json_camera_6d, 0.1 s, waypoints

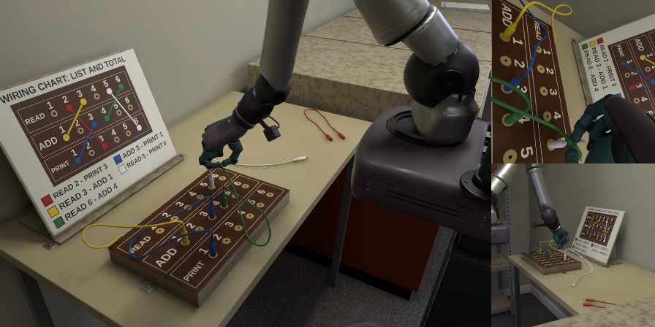R -64 8 955, -7 70 71, -96 14 -23, 1, tips 17 34 106, 19 57 108, 6 45 63, -10 42 57, -22 42 51. Base. Camera 612, 0 -85 -52
{"arm": {"position": [-0.064, 0.008, 0.955], "rotation": [0.262, 0.704, -0.660, -0.962, 0.139, -0.233], "gripper": 0.001, "thumb": [0.017, 0.034, 0.106], "index": [0.019, 0.057, 0.108], "middle": [0.006, 0.045, 0.063], "ring": [-0.010, 0.042, 0.057], "little": [-0.022, 0.042, 0.051]}, "base": [0.000, 0.000, 0.000]}

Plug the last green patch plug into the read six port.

{"arm": {"position": [-0.062, -0.019, 0.956], "rotation": [0.202, 0.495, -0.845, -0.979, 0.102, -0.175], "gripper": 0.000, "thumb": [0.019, 0.050, 0.097], "index": [0.021, 0.042, 0.099], "middle": [0.006, 0.045, 0.063], "ring": [-0.010, 0.044, 0.056], "little": [-0.021, 0.041, 0.051]}, "base": [0.000, 0.000, 0.000]}
